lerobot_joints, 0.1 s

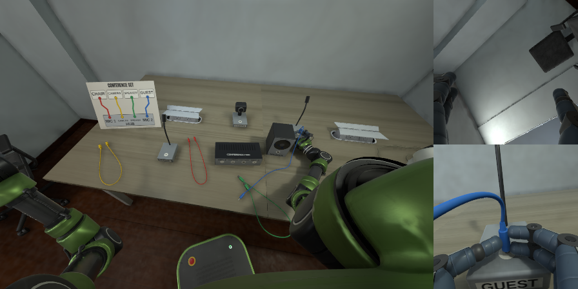R joints 60 27 54 91 -73 -6, 585 -722 803, 90 -44 -5, -44 -90 -1, 6, tips 0 -13 128, 12 11 131, -12 11 131. L joints 35 26 123 -27 -87 -36, 570 628 1126, 82 57 4, -39 60 -70, 126, tips 0 75 145, 12 -74 147, -12 -74 147. Torso joints 475. Base. Camera 106 -22 1475, 60 -18 -78, -28 -96 0
{"right_j1.pos": 59.7, "right_j2.pos": 27.3, "right_j3.pos": 54.4, "right_j4.pos": 90.5, "right_j5.pos": -73.3, "right_j6.pos": -5.9, "right_grip.pos": 5, "right_thumb_x.pos": 0.0, "right_thumb_y.pos": -12.6, "right_thumb_z.pos": 127.5, "right_index_x.pos": 11.5, "right_index_y.pos": 10.6, "right_index_z.pos": 130.9, "right_middle_x.pos": -11.5, "right_middle_y.pos": 11.3, "right_middle_z.pos": 131.1, "left_j1.pos": 35.4, "left_j2.pos": 25.7, "left_j3.pos": 122.7, "left_j4.pos": -27.0, "left_j5.pos": -87.0, "left_j6.pos": -36.4, "left_grip.pos": 100, "left_thumb_x.pos": 0.0, "left_thumb_y.pos": 75.2, "left_thumb_z.pos": 145.4, "left_index_x.pos": 11.5, "left_index_y.pos": -74.1, "left_index_z.pos": 146.5, "left_middle_x.pos": -11.5, "left_middle_y.pos": -74.0, "left_middle_z.pos": 146.5, "t1.pos": 475.4, "forward.pos": 0.0, "left.pos": 0.0, "turn_left.pos": 0.0}

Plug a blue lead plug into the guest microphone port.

{"right_j1.pos": 59.7, "right_j2.pos": 27.2, "right_j3.pos": 54.5, "right_j4.pos": 90.7, "right_j5.pos": -73.3, "right_j6.pos": -5.8, "right_grip.pos": 8, "right_thumb_x.pos": 0.0, "right_thumb_y.pos": -14.6, "right_thumb_z.pos": 127.5, "right_index_x.pos": 11.5, "right_index_y.pos": 13.6, "right_index_z.pos": 130.9, "right_middle_x.pos": -11.5, "right_middle_y.pos": 13.3, "right_middle_z.pos": 131.1, "left_j1.pos": 35.4, "left_j2.pos": 25.7, "left_j3.pos": 122.7, "left_j4.pos": -27.0, "left_j5.pos": -86.9, "left_j6.pos": -36.4, "left_grip.pos": 100, "left_thumb_x.pos": 0.0, "left_thumb_y.pos": 75.2, "left_thumb_z.pos": 145.4, "left_index_x.pos": 11.5, "left_index_y.pos": -74.1, "left_index_z.pos": 146.5, "left_middle_x.pos": -11.5, "left_middle_y.pos": -74.1, "left_middle_z.pos": 146.5, "t1.pos": 475.3, "forward.pos": 0.0, "left.pos": 0.1, "turn_left.pos": 0.0}
